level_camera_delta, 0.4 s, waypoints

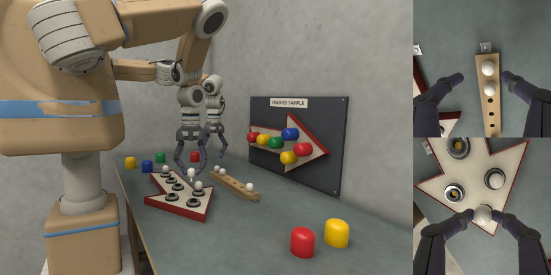R -49 234 776, -1 100 0, 100 1 5, 20, tips 0 -18 146, 0 19 146. L 32 254 1076, 0 100 0, 93 0 37, 53, tips 0 35 146, 0 -35 147. Base. Camera 351, 0 16 99, 100 0 0

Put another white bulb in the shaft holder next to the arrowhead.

R500500500500500500485t500512496i500484493 L500500500500500500501t500500500i500499500 B498486442
